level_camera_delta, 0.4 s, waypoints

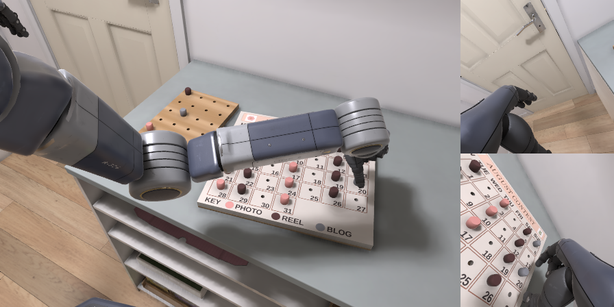R 251 513 457, 29 95 -8, 28 0 96, 30, tips 15 16 124, 15 78 126, 7 44 68, -10 41 61, -22 40 55. L -540 347 735, 0 100 0, -23 0 -97, 96, tips 15 12 123, 21 -106 124, 4 -106 125, -13 -107 122, -28 -104 102. Base. Camera 1353, -2 70 71, 100 3 0

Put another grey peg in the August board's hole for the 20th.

R460454440500530501503t500498500i500502500m500500505r500499504l500500502 L500500500500500500500
